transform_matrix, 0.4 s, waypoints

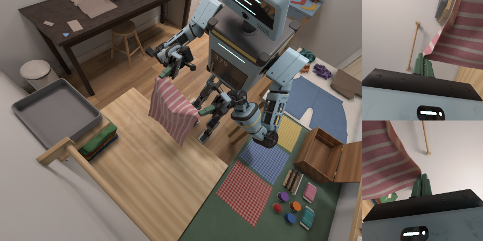R 530 -105 1165, 97 23 11, -11 -1 99, 2. L 534 130 1162, 97 -23 10, 10 -2 -99, 2. Base. Camera 879 252 1709, -42 -24 -87, -70 70 14
right matrix: -0.228 -0.108 0.968 0.530 0.974 -0.007 0.228 -0.105 -0.018 0.994 0.107 1.165; gripper: 0.002
left matrix: -0.228 0.101 0.968 0.534 -0.974 -0.023 -0.227 0.130 0.000 -0.995 0.104 1.162; gripper: 0.002
base: 0.000 0.000 0.000

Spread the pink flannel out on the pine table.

right matrix: -0.228 -0.107 0.968 0.530 0.974 -0.007 0.228 -0.105 -0.018 0.994 0.106 1.165; gripper: 0.000
left matrix: -0.228 0.100 0.969 0.534 -0.974 -0.023 -0.227 0.131 0.000 -0.995 0.103 1.162; gripper: 0.000
